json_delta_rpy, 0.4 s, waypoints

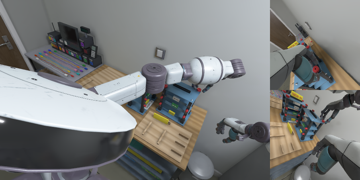R 732 -245 196, 1 0 -100, 67 74 1, 31, tips 22 32 153, 33 84 154, 9 83 154. L 907 11 274, 1 0 -100, 7 -100 0, 34, tips 21 -31 153, 34 -85 154, 9 -85 155. Base. Camera 68 -180 890, 54 51 -67, 72 -69 5

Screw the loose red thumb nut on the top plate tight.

{"right": {"position": {"x": 0.1, "y": 1.6, "z": 0.3}, "rotation": {"roll": -0.1, "pitch": -0.1, "yaw": -0.7}, "thumb": {"thumb_x": -0.1, "thumb_y": 0.2, "thumb_z": -0.1}, "index": {"index_x": 0.0, "index_y": -0.1, "index_z": 0.0}, "middle": {"middle_x": 0.0, "middle_y": -0.1, "middle_z": 0.0}}, "left": {"position": {"x": -1.0, "y": 1.7, "z": -0.9}, "rotation": {"roll": 0.3, "pitch": 0.2, "yaw": -0.1}, "thumb": {"thumb_x": 0.3, "thumb_y": 0.6, "thumb_z": 0.0}, "index": {"index_x": -0.1, "index_y": 0.2, "index_z": 0.0}, "middle": {"middle_x": 0.0, "middle_y": 0.6, "middle_z": -0.1}}, "base": {"forward": 0.0, "left": 0.1, "turn_left": 0.0}}
